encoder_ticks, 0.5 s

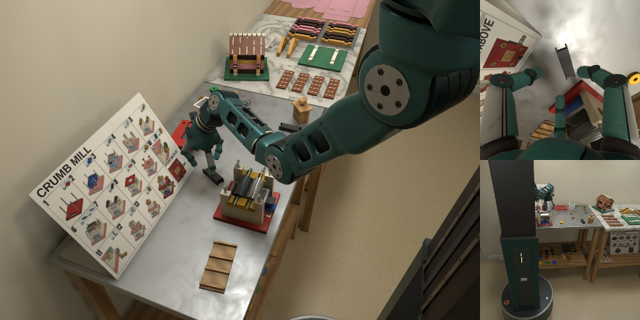R joints 34 28 67 27 -68 127, 521 -248 939, -2 -5 -100, -97 -24 4, 64, tips 0 -40 152, 35 20 153, -35 20 152. Torso joints 837. Base. Camera 130 437 1700, 28 -67 -69, -92 -38 0
2431,2366,2807,2360,1277,3497,64,0,-40,152,35,20,153,-35,20,152,837,0,0,2048

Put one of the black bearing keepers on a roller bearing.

2442,2363,2769,2353,1356,3582,64,0,-40,152,35,20,153,-35,20,153,837,0,0,2048
